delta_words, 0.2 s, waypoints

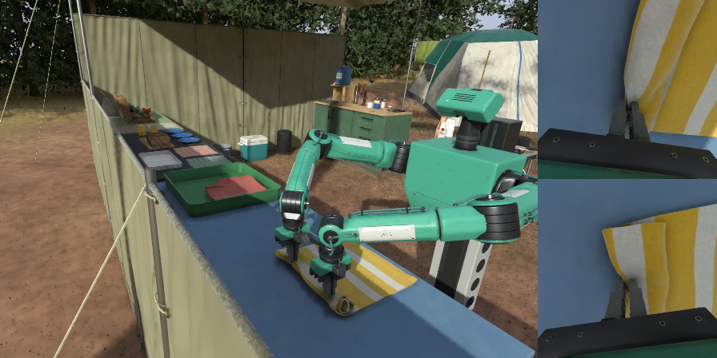R 99 626 944, 5 100 2, 86 -6 51, 7. L 192 627 772, 6 100 2, 86 -6 51, 7. Base. Camera 670, 1 34 94, 100 -3 0

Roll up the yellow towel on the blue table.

R right 4 up 12 away 3 tipnear 4 tipleft 7 close 5 L right 4 up 10 away 2 tipnear 4 tipleft 6 close 3 B500500500
